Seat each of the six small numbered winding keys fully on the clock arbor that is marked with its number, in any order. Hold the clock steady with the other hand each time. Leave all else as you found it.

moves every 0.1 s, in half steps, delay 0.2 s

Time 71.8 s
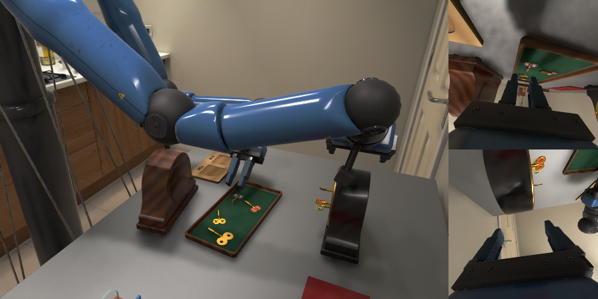C526 R572576399530564570408500539086e480551383 L510616428466563430590500457025e456575499

L500512502
L498512502
hold
hold
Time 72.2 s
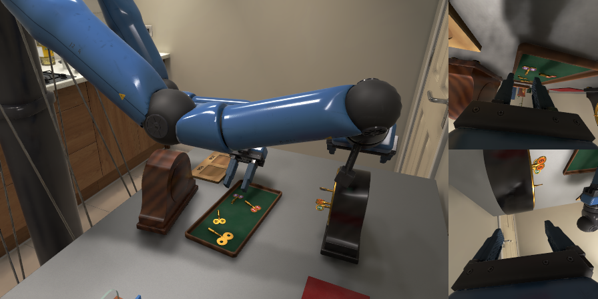C526 R572576399530564570408500539086e480551383 L511618429466563430590500457039e456575499

hold
hold
hold
L504492496
L508488493500504500500
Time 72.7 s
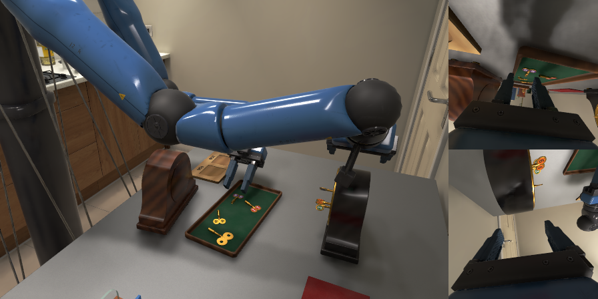C526 R572576399530564571408500539086e480551383 L511618429466563430590500457039e456575499

L508492493500506500500
L506502496
L502508498
L500508500
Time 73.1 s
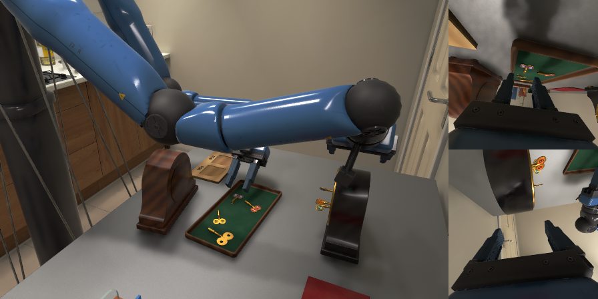C526 R572576399530564570408500539086e480551383 L512617428464563431589500454039e458574497

hold
hold
L500500500
hold
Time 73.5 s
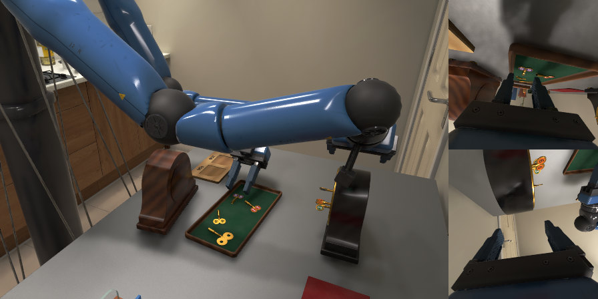C526 R572576399530564570408500539086e480551383 L512618427464563431589500454039e459573497

L500502500
L498508498
L498514496502502500500
L498516496
L498520498
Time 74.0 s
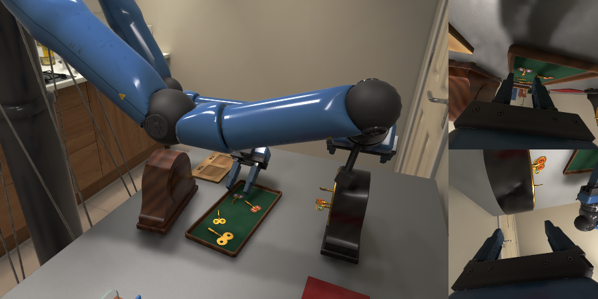C526 R572576399530564570408500539086e480551383 L512619427464563431589500454039e459573497

L498520498500500498485
hold
hold
hold
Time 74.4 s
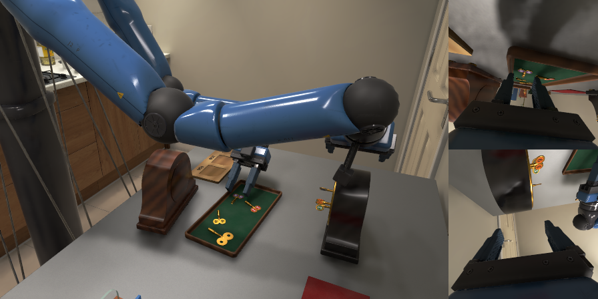C526 R571576399530564570408500539086e480551383 L512620427463562431588500453039e460572496

hold
hold
L500514498
L500502498
L500490498
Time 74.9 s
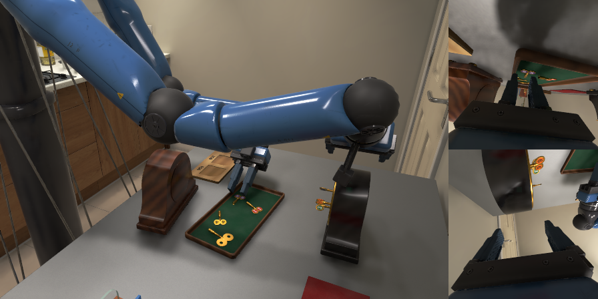C526 R572576399530564570408500539086e480551383 L512620427463562431588501453025e460573496

L500476498
L498476500
L498488500
L498496500
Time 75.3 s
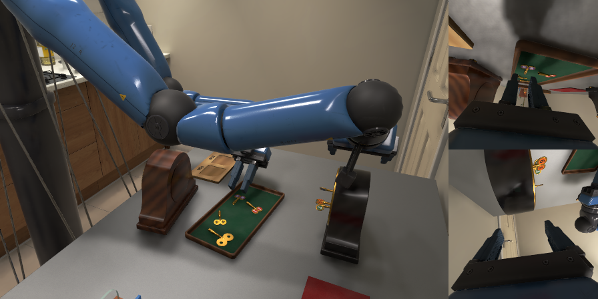C526 R572576398530564571408500539086e480552383 L512617427464563431589500453025e459573497

hold
hold
L502506502500498500515
L502510504
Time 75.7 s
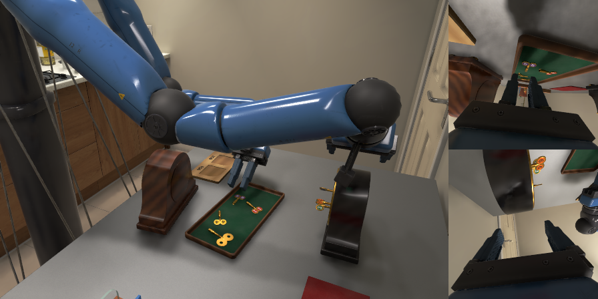C526 R572576399530564570408500539086e480551383 L512616427464563431589500454025e459573497

L500512504
L500510502
hold
L500502500
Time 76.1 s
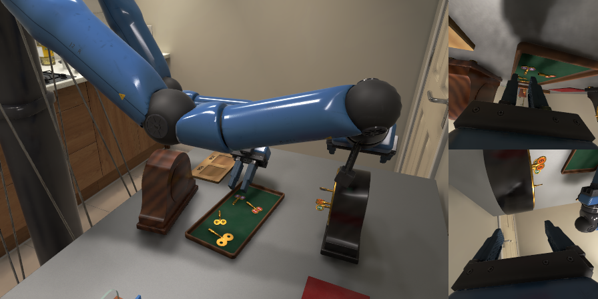C526 R572576399530564570408500539086e480551383 L512618427465563431589500454031e459574497

hold
hold
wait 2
L500506496500502500500
L501514492500504502500
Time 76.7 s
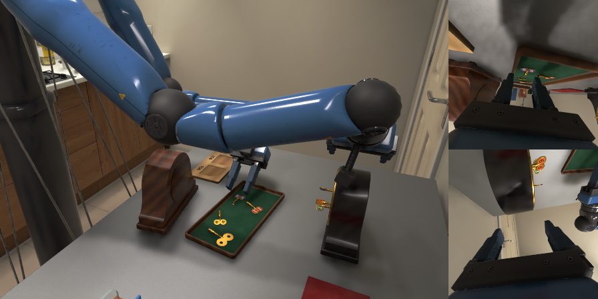C526 R572576399530564570408500539086e480551383 L512619427465563431589500454040e459574497

L503516492500504502500
L502520496500502500500
L500518498500500498484
L500518498502500498500
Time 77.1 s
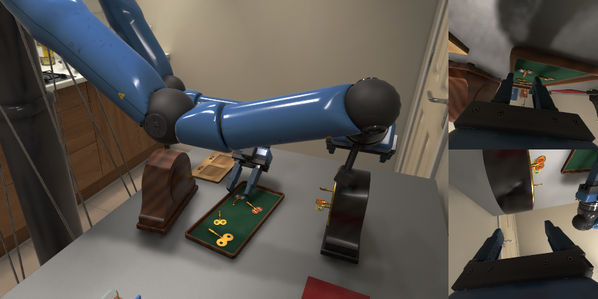C526 R572576399530564570408500539086e480551383 L513620426462562431588501452041e461572496

hold
hold
hold
hold
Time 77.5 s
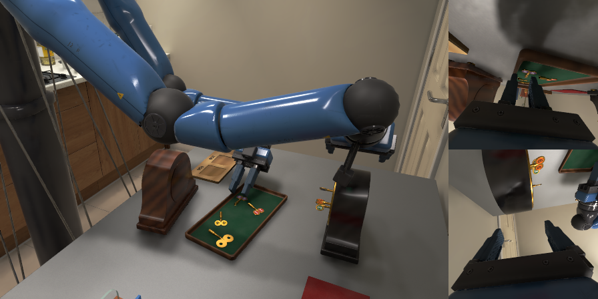C526 R572576399530564570408500539086e480551383 L513620426461562431587501452026e462571495

L500512498
L502500498
L502488498
L502474498
L498476500
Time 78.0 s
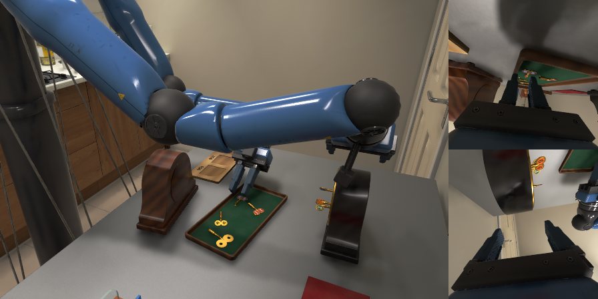C526 R572576399530564570408500539086e480552383 L513619426462562432588501452024e462572496

L496488502
hold
hold
hold
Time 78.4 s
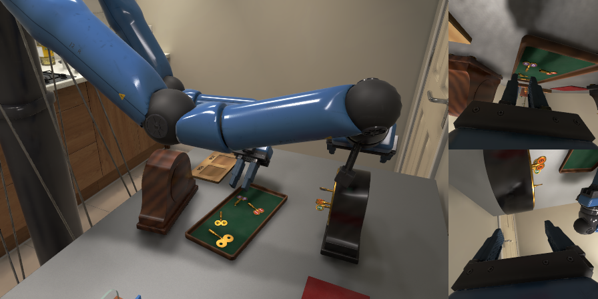C526 R572576399530564570408500539086e480551383 L513616426463563432588500452024e461572496

L502506502500500500515
L502510504
L500512504
L500512502
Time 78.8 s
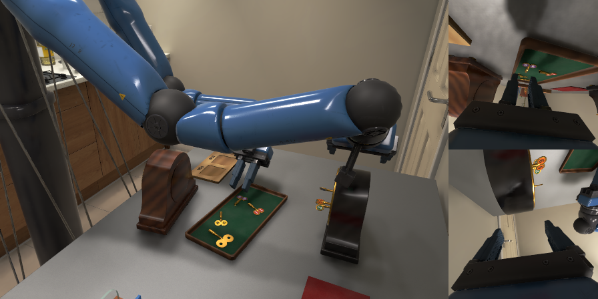C526 R572576399530564571408500539086e480551383 L513617426463563432588500452024e461572496

hold
hold
L500500500
hold
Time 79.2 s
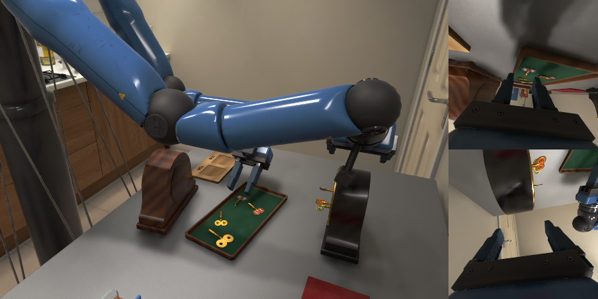C526 R572576399530564570408500539086e480551383 L513618427463563432588500452039e461572496

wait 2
L502506496500502500500
L503514490500504500500
L505516490500504498500
L502520496
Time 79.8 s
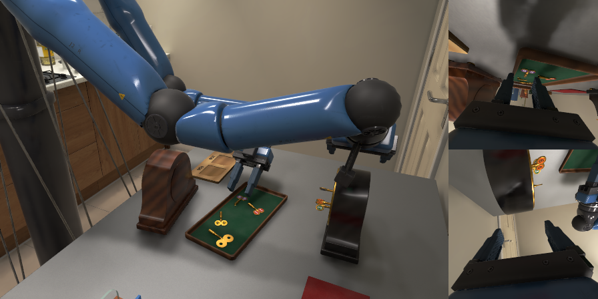C526 R572576399530564570408500539086e480551383 L513619426462563432587500451040e462572496

L500518498502502500485
hold
L500520498502500498500
hold
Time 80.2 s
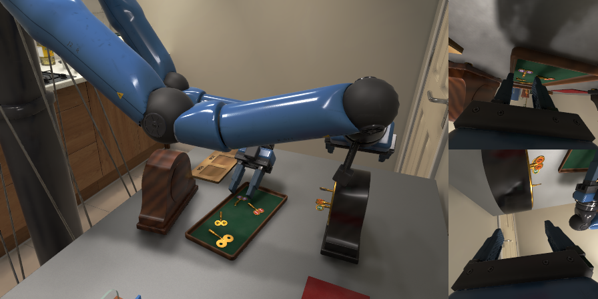C526 R571576399530564570408500539086e480551383 L514620425460562433586501449040e465569494

hold
hold
L500512498
L500500498
L500488498
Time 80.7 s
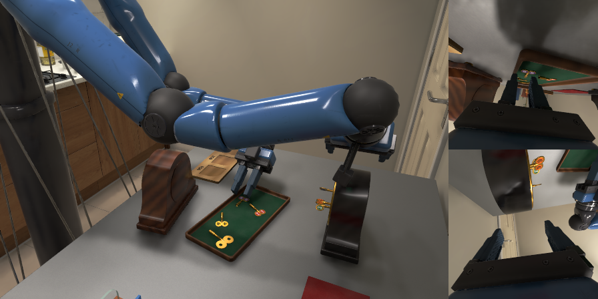C526 R571576399530564570408500539086e480551383 L514620425460562433586501449026e465569494

L500474498
L498476500
L498488502
L498496500
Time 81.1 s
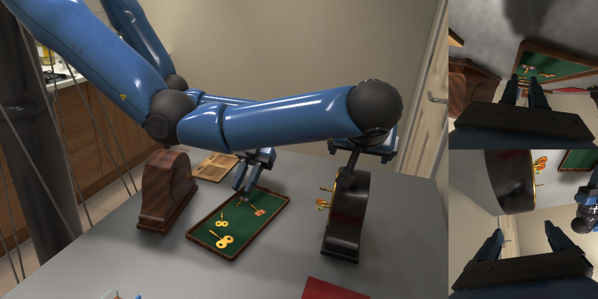C526 R572576398530564571408500539086e480551383 L514616425461563433586500450025e464570494

hold
hold
L502506504500500500511
L502512506
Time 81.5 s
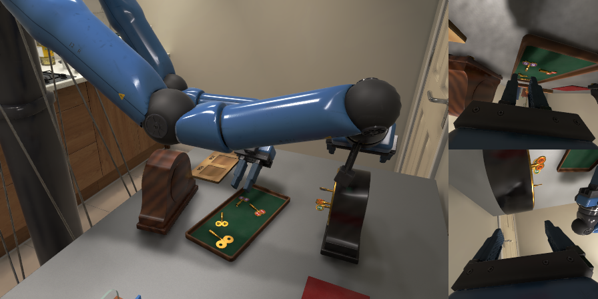C526 R572576399530564570408500539086e480551383 L514616425461563433586500450025e463571494

L500512504
L500510502
L500506500
L500502500
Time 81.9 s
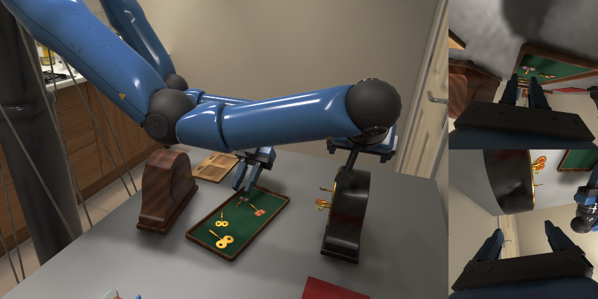C526 R572576399530564570408500539086e480551383 L514618425461563433586500449030e464570495

hold
hold
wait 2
L502506496500502500500
L503514492
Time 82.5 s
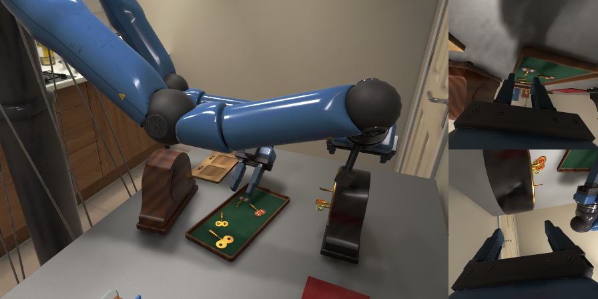C526 R572576399530564570408500539086e480551383 L514618425461563433586500450036e464570495

L503516492500502500500
L500520496500502500500
L500520496500502500488
hold
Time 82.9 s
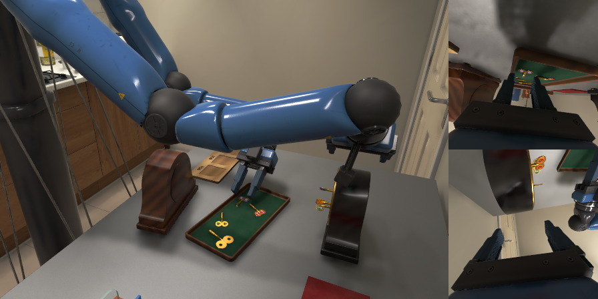C526 R572576399530564570408500539086e480551383 L515620424459562433585500448037e466568493

hold
hold
L498518498
L498506498
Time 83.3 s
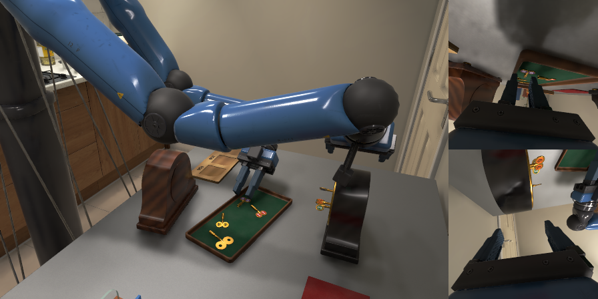C526 R572576399530564570408500539086e480551383 L515620424458562433585501447026e468567493

L500494498
L500482498
L498474498
L498480500
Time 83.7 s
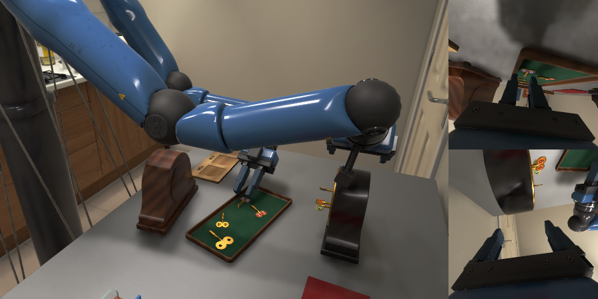C526 R572576399530564570408500539086e480552383 L515619424459562434585501447025e467568493

hold
hold
hold
L502506502500500500514
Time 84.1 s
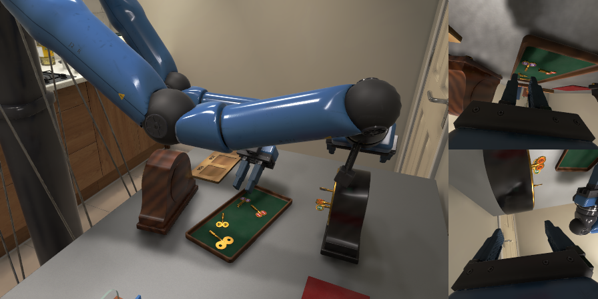C526 R572576399530564570408500539086e480551382 L515616424459563434585500448025e466569493

L502510504
L500512504
L500512502
hold
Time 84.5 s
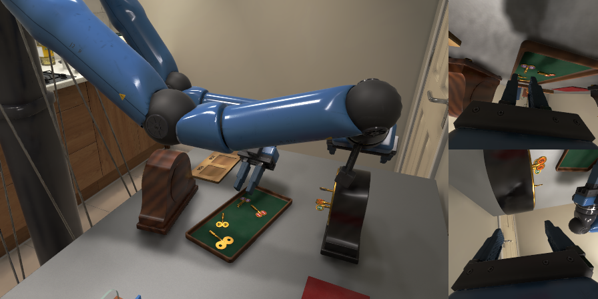C526 R572576399530564571408500539086e480551383 L516617424459563434585500448025e466569493

L500502500
hold
hold
hold
hold
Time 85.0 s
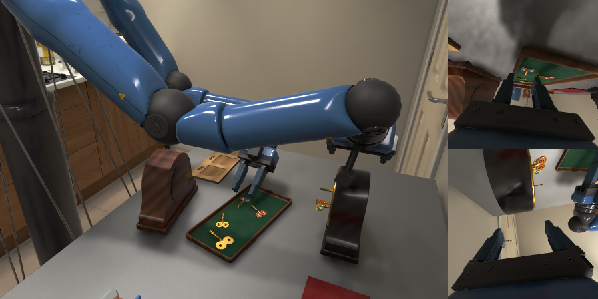C526 R572576399530564571408500539086e480551383 L516619424459563434585500448039e467568493

L495490490504500498481
L490480479508502495500
L488480473510504493500
L490486475510502493500
L493498484506500496500
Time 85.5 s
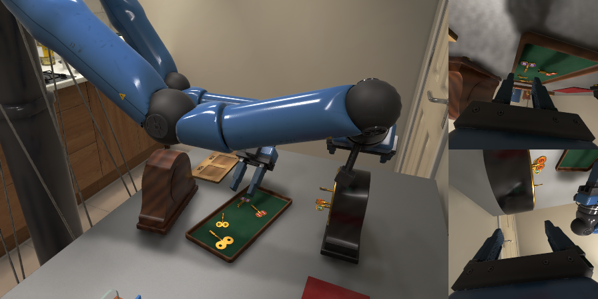C526 R572576399530564570408500539086e480551383 L514616421460566437585500447039e466569492

L498508494
hold
L500502502500500500500
hold
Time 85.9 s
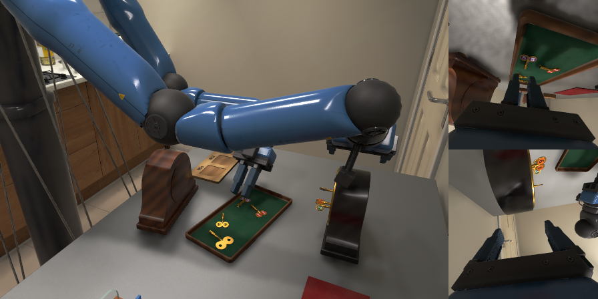C526 R572576399530564571408500539086e480551383 L513616418461569439584500446020e464569490

hold
L500506500500500500496
L500514500
L500520500
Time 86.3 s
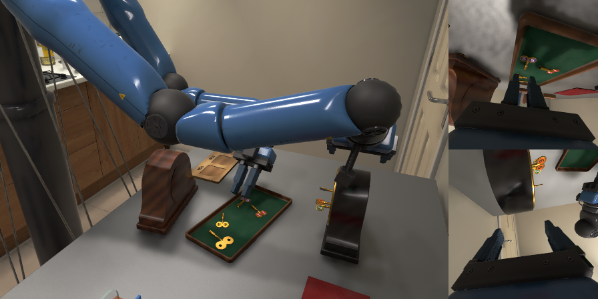C526 R572576399530564570408500539086e480551383 L513616419461570439584500446020e464569490

L500522500
L500518500
L500512500500500500484
L498506500
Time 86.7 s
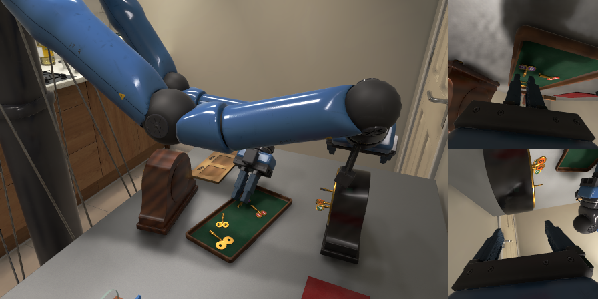C526 R572576399530564570408500539086e480551383 L513621419461569439584500446016e465568490

hold
hold
L500500502
L500494502502498500500
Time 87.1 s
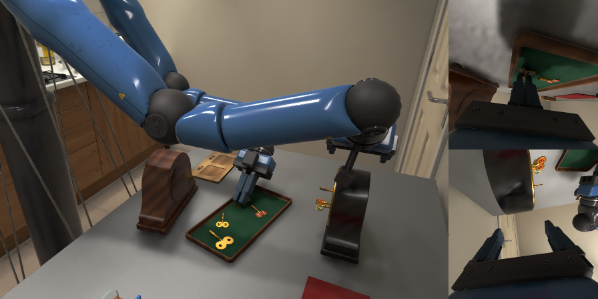C526 R572576399530564570408500539086e480551383 L513622418461569439584500446006e465568490

L500486502502490500500
L504484502500464500500
L511488507500436500500
L515494513498414500500
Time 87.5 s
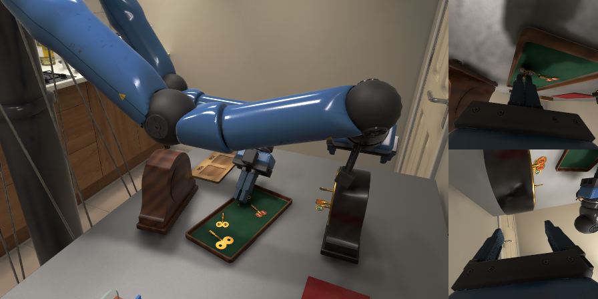C526 R572576399530564571408500539086e480551383 L514620419466570437588500452006e464569490

L517498515498402498500
L517500517500402498500
L517500519500408500500
L516500521500416500500
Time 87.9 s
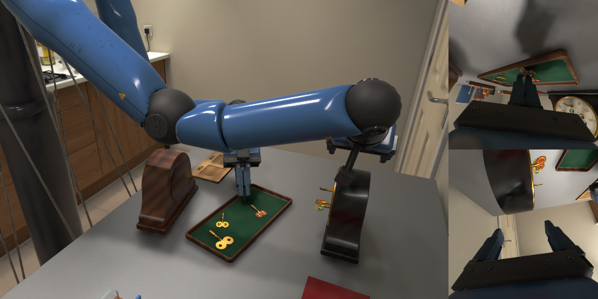C526 R572576399530564571408500539086e480551383 L517619422512570430599500517006e443580500

L511500519500424498500
L509500519500428498500
L507504519500434500500
L507508518498444500500
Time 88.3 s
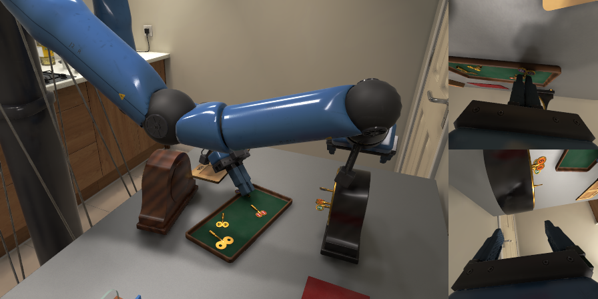C526 R572576399530564571408500539086e480551383 L520619426551570450570500571006e429583505

L505512512498464500500
L502514506500486500510
L500510502
hold
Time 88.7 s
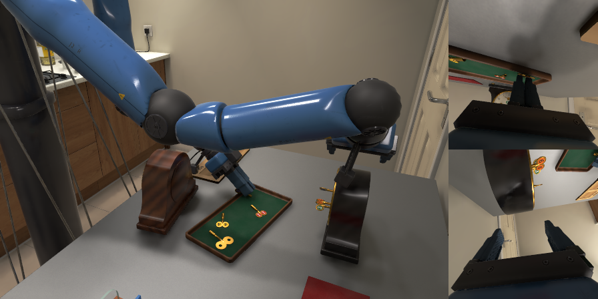C526 R572576399530564571408500539086e480551383 L521621429565569470542500591006e427583504

hold
hold
L498494500
L494484502500500498523
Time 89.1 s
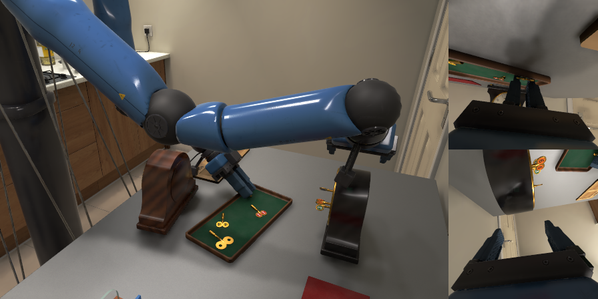C526 R572576399530564570408500539086e480551383 L521622429565570470542500591016e427583504

L484474507498500494500
L477468510495500490500
L477482512495500488500
L482502507495500492500
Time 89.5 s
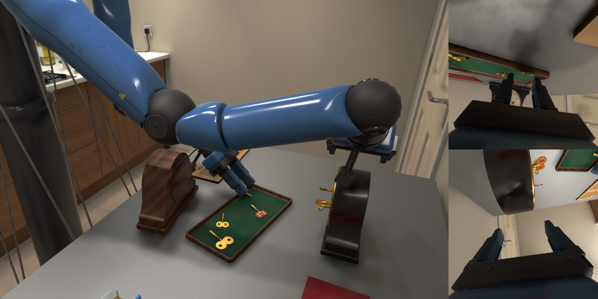C526 R572576399530564571408500539086e480551383 L519618430567567469542500591039e426584506

L490510503498500496500
L496512502
L500508500
hold
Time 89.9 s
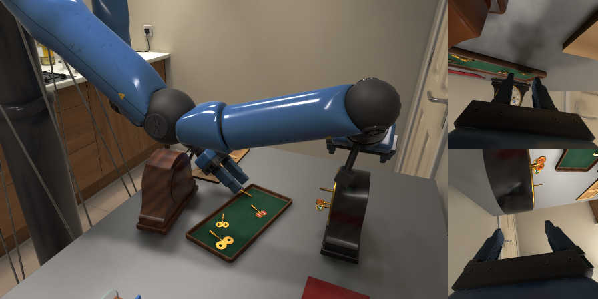C526 R572576399530564570408500539086e480551383 L516618432570563468542500591039e421584510

hold
hold
L485490513
L468478526500500500521
L443460540
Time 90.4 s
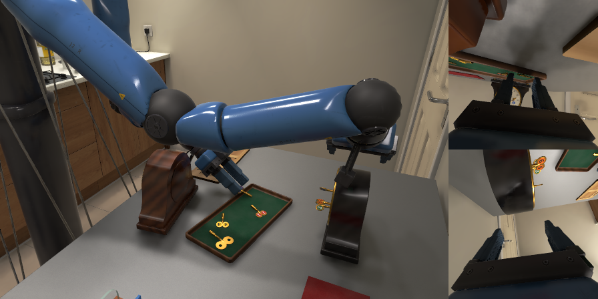C526 R572576399530564570408500539086e480551383 L516619432570563468542500591039e421584510

L427444548
L434442535
L457452513
L485470491
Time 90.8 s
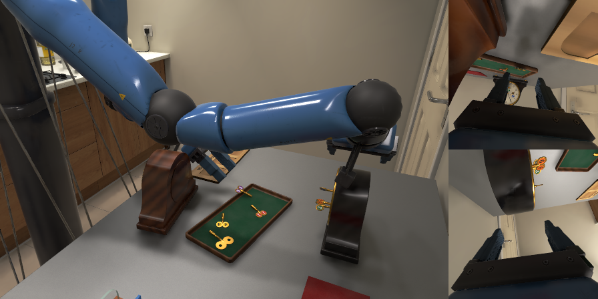C526 R572576399530564571408500539086e480551383 L504610440570563468542500591060e413583520

L504488480
L509496485
hold
hold
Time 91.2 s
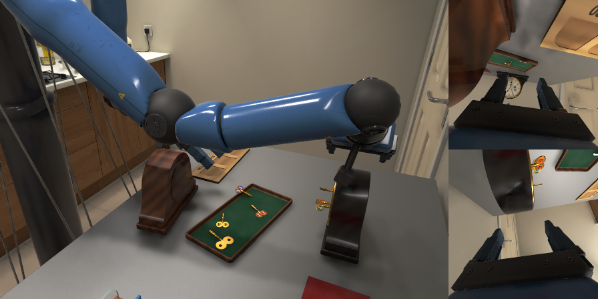C526 R572576399530564570408500539086e480551383 L499603440571563468542500591060e413583522

hold
hold
L514506493502500504500
L533512483505502512477
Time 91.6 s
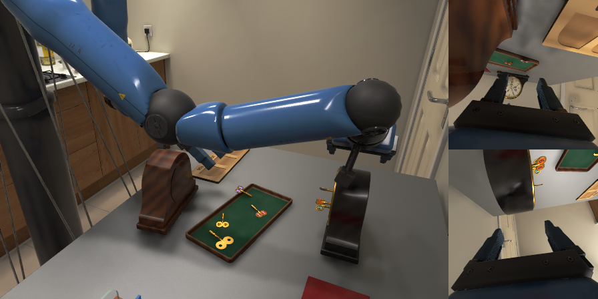C526 R572576399530564570408500539086e480551383 L500603439571563468542500591060e413583521

L556520474509502519500
L570528467512504525500
L568530469512504525500
L554530476509502519500
